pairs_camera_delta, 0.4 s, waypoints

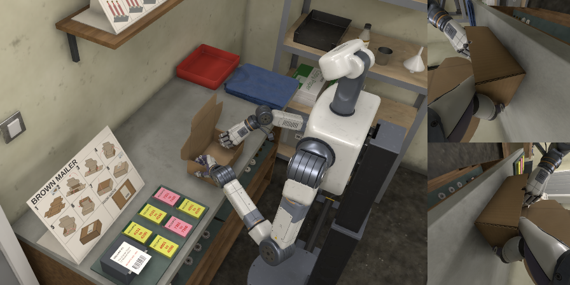R 56 -1 1906, -59 22 78, -54 60 -58, 5, tips 14 38 123, 21 58 125, 4 58 125, -12 59 121, -27 60 109. L -68 123 1753, -78 23 58, -37 58 -73, 6, tips 14 -38 123, 21 -59 125, 4 -59 125, -12 -59 121, -27 -58 109. Base. Camera 1346, 5 -72 -69

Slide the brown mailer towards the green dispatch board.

R: position x=+0 y=-1 z=+2 rotation rx=-0.1 ry=+0.0 rz=+0.1 grip=-5 thumb thumb_x=+1 thumb_y=+11 thumb_z=-4 index index_x=-1 index_y=-6 index_z=-2 middle middle_x=+0 middle_y=-3 middle_z=-1 ring ring_x=+0 ring_y=-2 ring_z=+0 little little_x=+0 little_y=+0 little_z=+0 | L: position x=+0 y=-1 z=+1 rotation rx=+0.0 ry=-0.2 rz=+0.1 grip=-6 thumb thumb_x=+0 thumb_y=-10 thumb_z=-3 index index_x=+0 index_y=+6 index_z=-2 middle middle_x=+0 middle_y=+3 middle_z=-1 ring ring_x=+0 ring_y=+2 ring_z=-1 little little_x=+0 little_y=+0 little_z=+0 | base forward=+0 left=+50 turn_left=-0.1
